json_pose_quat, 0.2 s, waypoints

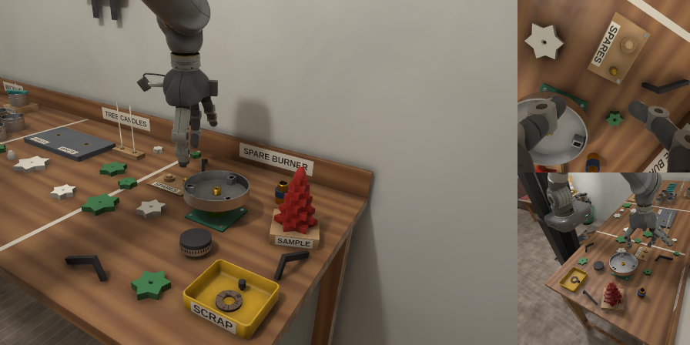R 615 6 922, 4 3 -100, 85 53 5, 74, tips 0 -58 176, 30 124 157, 0 40 178, -30 125 157. Camera 65 -576 1239, 74 52 -43, 59 -80 5
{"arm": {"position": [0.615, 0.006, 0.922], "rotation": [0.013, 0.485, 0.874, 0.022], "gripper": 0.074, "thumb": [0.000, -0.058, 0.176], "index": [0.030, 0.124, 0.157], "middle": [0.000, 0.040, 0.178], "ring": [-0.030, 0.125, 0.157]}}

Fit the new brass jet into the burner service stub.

{"arm": {"position": [0.623, 0.030, 0.913], "rotation": [0.020, 0.592, 0.806, 0.025], "gripper": 0.055, "thumb": [0.000, -0.049, 0.176], "index": [0.030, 0.125, 0.157], "middle": [0.000, 0.028, 0.178]}}
